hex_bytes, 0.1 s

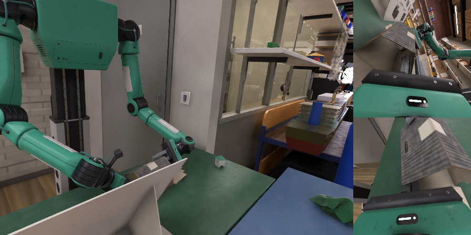R -159 453 701, 45 57 68, 83 2 -56, 1. L -62 395 795, -66 8 -75, -48 -81 34, 16. Base. Camera 488, 2 24 97, 100 -7 0

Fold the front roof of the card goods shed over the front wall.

800800800800800800FFF7F97F87FB800800800BDF800800800
